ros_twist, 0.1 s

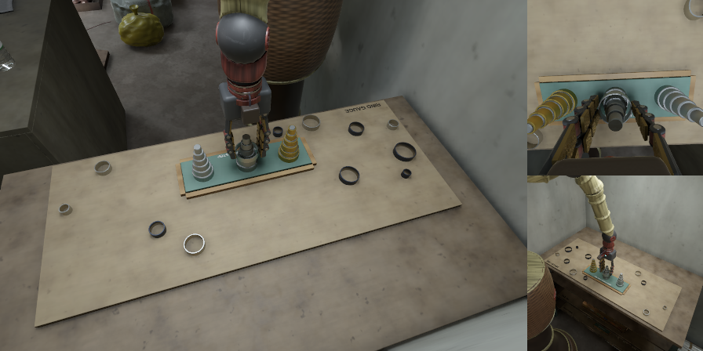R 512 196 88, 0 0 -100, 73 -68 0, 56. Camera 887 446 635, -50 -27 -83, -51 86 3

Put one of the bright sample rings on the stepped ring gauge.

twist: {linear: {x: 0.008, y: 0.007, z: -0.067}, angular: {x: 0.00, y: 0.00, z: 0.00}}
gripper: {position: 0.048}
